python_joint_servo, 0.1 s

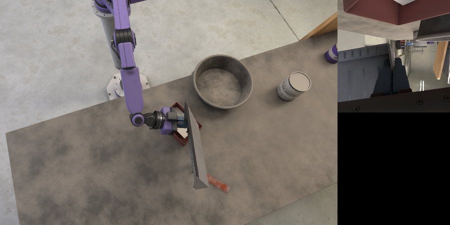R joints -15 25 67 61 -99 -73 46, 694 137 997, 31 90 -31, -95 27 -15, 7. Camera 899 -91 1848, -30 18 -94, 36 93 6
arm.servo_j([-0.257, 0.439, 1.174, 1.062, -1.735, -1.268, 0.795])
arm.gripper.move(0.007)

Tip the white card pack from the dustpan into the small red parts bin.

arm.servo_j([-0.202, 0.398, 1.222, 0.954, -1.778, -1.323, 0.834])
arm.gripper.move(0.000)
